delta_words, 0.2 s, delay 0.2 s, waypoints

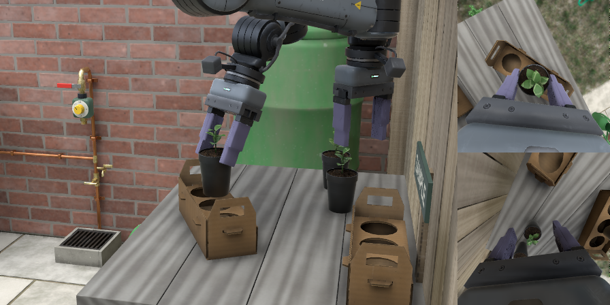R 231 277 1041, 0 100 0, -86 0 -50, 75. L -20 300 1004, -33 90 -27, -62 0 78, 58. Base. Camera 439, 0 28 96, 100 0 0

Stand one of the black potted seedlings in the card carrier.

R away 1 tipaway 0 L left 3 down 51 near 6 ccw 1 close 3 B500500500
